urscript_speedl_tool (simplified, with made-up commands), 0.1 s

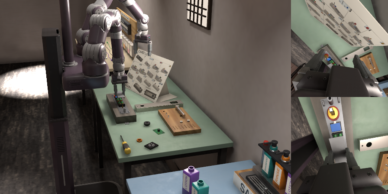R -163 822 2090, 0 100 1, 97 -1 26, 39. L -21 624 2323, -1 100 -1, 88 0 -47, 94. Base. Camera 938, 0 38 93, 100 0 0

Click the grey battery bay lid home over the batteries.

right: speedl(in_tool([0.000, -0.001, 0.019, 0.00, 0.00, 0.00]), a=5)
right: rq_move(177)
left: speedl(in_tool([0.000, 0.000, 0.000, 0.00, 0.00, 0.00]), a=5)
left: rq_move(0)
set_base([0.000, 0.000, 0.00])
